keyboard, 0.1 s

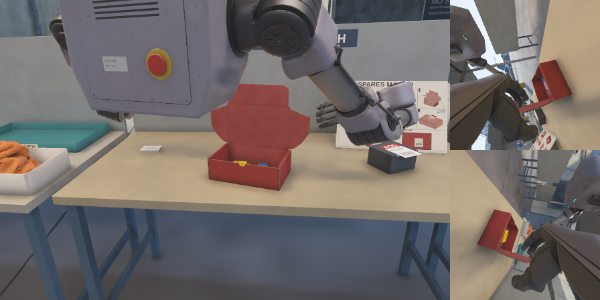R 333 318 1032, -48 47 74, -85 -3 -53, 52, tips 15 13 125, 24 80 125, 5 80 125, -14 80 122, -35 81 109. L -131 318 1231, 87 47 16, -20 3 98, 52, tips 15 -13 124, 23 -80 126, 5 -80 125, -14 -81 122, -35 -81 109. Base. Camera 520, -1 37 93, 100 4 0

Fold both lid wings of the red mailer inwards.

R> a7 w6 x5 thumb 0 2 0 index 0 -1 0 ring 0 -2 0 little 1 -2 0 L> d9 s2 x7 thumb 0 -2 0 index 0 1 0 ring 0 2 0 little 1 2 0
